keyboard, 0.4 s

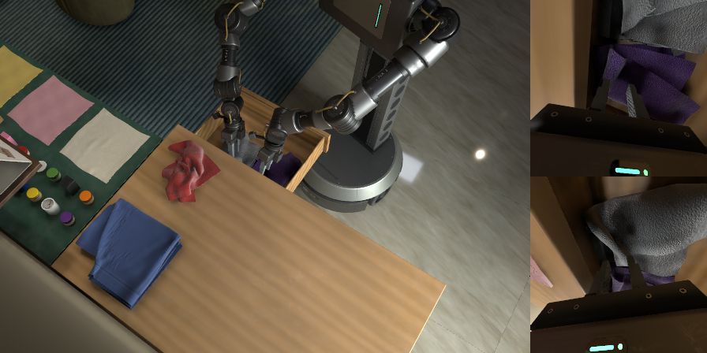R -168 1731 997, -4 92 -40, 42 38 83, 30. L -48 1730 918, -27 92 -27, 54 38 75, 30. Base. Camera 2482, -2 89 46, 100 3 0

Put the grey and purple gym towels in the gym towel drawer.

R> d1 r19 w1 L> d1 r19 w1 i1 l1
